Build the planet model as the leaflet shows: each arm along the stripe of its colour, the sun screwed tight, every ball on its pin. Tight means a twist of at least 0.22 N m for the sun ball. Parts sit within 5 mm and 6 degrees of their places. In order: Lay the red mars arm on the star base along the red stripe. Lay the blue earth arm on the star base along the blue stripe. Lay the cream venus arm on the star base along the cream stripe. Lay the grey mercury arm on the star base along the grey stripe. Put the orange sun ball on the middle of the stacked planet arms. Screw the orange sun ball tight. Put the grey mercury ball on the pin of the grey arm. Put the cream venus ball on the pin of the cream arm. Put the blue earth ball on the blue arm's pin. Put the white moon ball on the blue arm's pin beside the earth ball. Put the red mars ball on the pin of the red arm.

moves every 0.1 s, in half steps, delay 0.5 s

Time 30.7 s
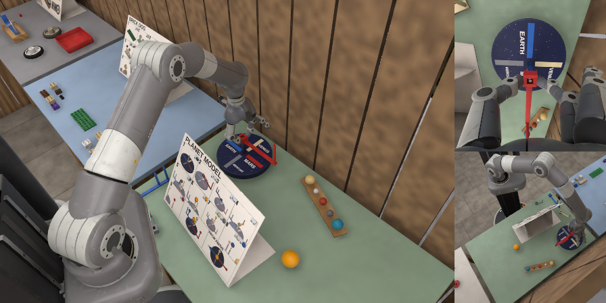C549 R494750487506600498576497565021t500476675i530608670m500521677r470601674e453619421

R500538500
R500528500
R500518500
R500508500
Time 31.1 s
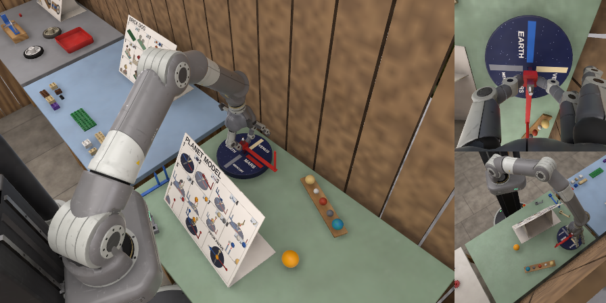C549 R495761487506600498576497565021t500476675i530608670m500521677r470601674e455626424

hold
hold
Rt500510496m500484494
Rt500499500m500499500
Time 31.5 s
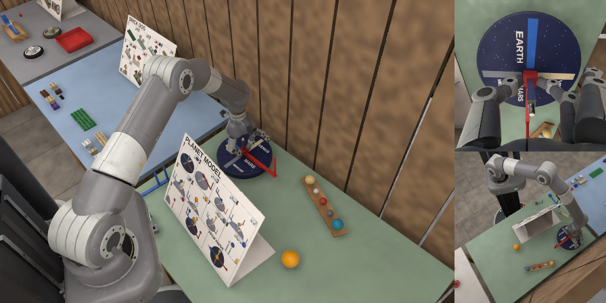C549 R495767487506600498576497565021t500476675i530608670m500521677r470601674e456631425

R498498500t500498500m500501500
Rt500497500m500502500
R500498500t500497500m500503500
Rt500494500i500505497m500506500r500507496
Ri500509494m500506500r500513491
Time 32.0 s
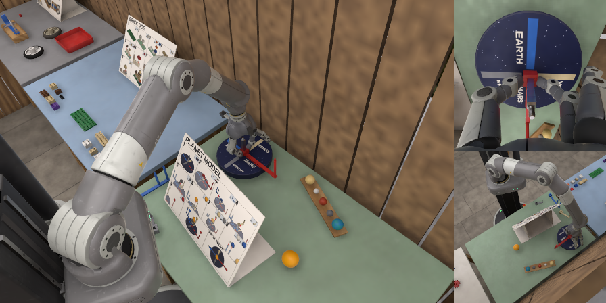C549 R495767487506600498576496565023t500475675i530608670m500522677r470601674e456631425

Rr500518488
R500498498t500497500i500506495m500504500r500516488
R500486498i500509492r500512491
R500472500i500508493m500502501r500506495
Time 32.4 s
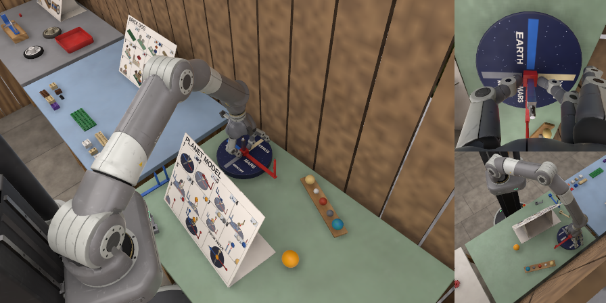C549 R494767487506600498576496565030t500472675i530609670m500525677r470601674e455631425

R500454500i500507494
R500444500
R500438500r500502498
R498440498
